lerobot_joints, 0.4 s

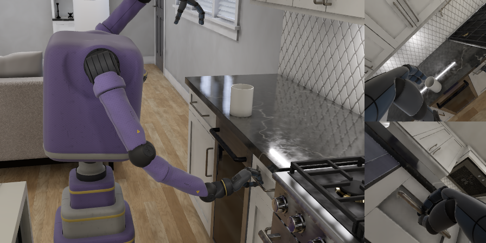R joints 23 29 -32 50 46 44 -5, 605 -384 53, 91 -1 -42, 42 0 91, 0, tips 17 33 104, 26 43 106, 7 43 106. L joints 140 8 -84 86 98 -98 79, 414 -25 599, 0 0 -100, -100 0 0, 83, tips 17 11 104, 26 -92 107, 7 -92 107. Torso joints 362. Camera -6 -1653 777, 23 91 -34, 97 -23 2
{"right_j1.pos": 23.3, "right_j2.pos": 29.0, "right_j3.pos": -32.4, "right_j4.pos": 50.1, "right_j5.pos": 45.9, "right_j6.pos": 43.8, "right_j7.pos": -4.8, "right_grip.pos": 0, "right_thumb_x.pos": 17.1, "right_thumb_y.pos": 32.7, "right_thumb_z.pos": 104.2, "right_index_x.pos": 26.3, "right_index_y.pos": 43.3, "right_index_z.pos": 105.8, "right_middle_x.pos": 7.2, "right_middle_y.pos": 43.3, "right_middle_z.pos": 105.9, "left_j1.pos": 140.4, "left_j2.pos": 7.7, "left_j3.pos": -83.6, "left_j4.pos": 86.0, "left_j5.pos": 97.7, "left_j6.pos": -98.0, "left_j7.pos": 79.3, "left_grip.pos": 100, "left_thumb_x.pos": 16.8, "left_thumb_y.pos": 10.8, "left_thumb_z.pos": 104.2, "left_index_x.pos": 26.3, "left_index_y.pos": -91.8, "left_index_z.pos": 106.6, "left_middle_x.pos": 7.2, "left_middle_y.pos": -91.8, "left_middle_z.pos": 106.6, "t1.pos": 362.5}

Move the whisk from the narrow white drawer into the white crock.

{"right_j1.pos": 10.8, "right_j2.pos": 32.5, "right_j3.pos": -26.6, "right_j4.pos": 65.4, "right_j5.pos": 48.9, "right_j6.pos": 42.4, "right_j7.pos": -10.9, "right_grip.pos": 0, "right_thumb_x.pos": 20.3, "right_thumb_y.pos": 58.5, "right_thumb_z.pos": 91.0, "right_index_x.pos": 26.3, "right_index_y.pos": 24.6, "right_index_z.pos": 93.3, "right_middle_x.pos": 7.2, "right_middle_y.pos": 32.6, "right_middle_z.pos": 100.9, "left_j1.pos": 140.4, "left_j2.pos": 7.8, "left_j3.pos": -83.6, "left_j4.pos": 86.3, "left_j5.pos": 97.8, "left_j6.pos": -98.0, "left_j7.pos": 79.5, "left_grip.pos": 100, "left_thumb_x.pos": 16.8, "left_thumb_y.pos": 10.8, "left_thumb_z.pos": 104.2, "left_index_x.pos": 26.3, "left_index_y.pos": -91.8, "left_index_z.pos": 106.6, "left_middle_x.pos": 7.2, "left_middle_y.pos": -91.8, "left_middle_z.pos": 106.6, "t1.pos": 362.7}
